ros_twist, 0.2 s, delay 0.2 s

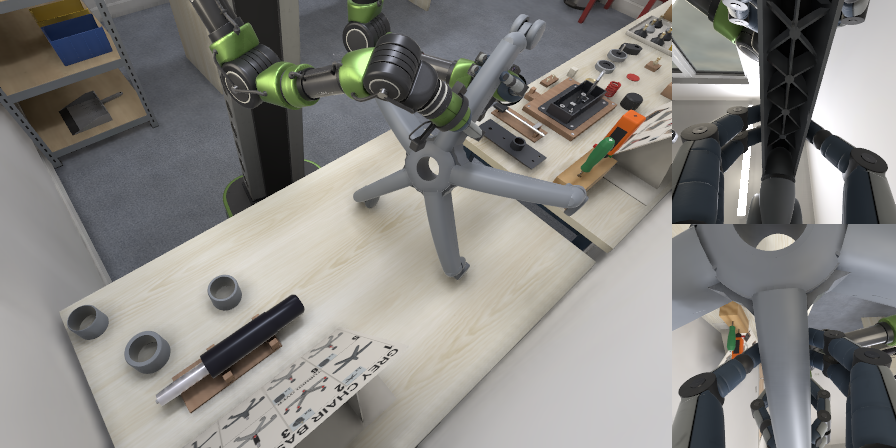R 563 200 360, -22 68 -70, -95 -31 0, 34, tips 0 -25 145, 12 27 147, -12 26 146. L 541 263 448, 23 -74 63, 95 30 1, 29, tips 0 23 145, 12 -24 147, -12 -23 145. Base. Camera 967 -295 855, -49 28 -83, 44 90 4

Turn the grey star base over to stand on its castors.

right_twist: {linear: {x: -0.002, y: 0.000, z: -0.002}, angular: {x: 0.00, y: 0.00, z: 0.00}}
right_gripper: {position: 0.020}
right_thumb: {thumb_x: 0.000, thumb_y: 0.000, thumb_z: 0.000}
right_index: {index_x: 0.000, index_y: 0.000, index_z: 0.000}
right_middle: {middle_x: 0.000, middle_y: 0.000, middle_z: 0.000}
left_twist: {linear: {x: -0.002, y: 0.014, z: -0.016}, angular: {x: -0.01, y: 0.02, z: -0.01}}
left_gripper: {position: 0.017}
left_thumb: {thumb_x: 0.000, thumb_y: 0.083, thumb_z: 0.030}
left_index: {index_x: 0.000, index_y: -0.080, index_z: 0.030}
left_middle: {middle_x: 0.000, middle_y: -0.070, middle_z: 0.018}
cmd_vel: {linear: {x: 0.000, y: 0.000}, angular: {z: 0.00}}
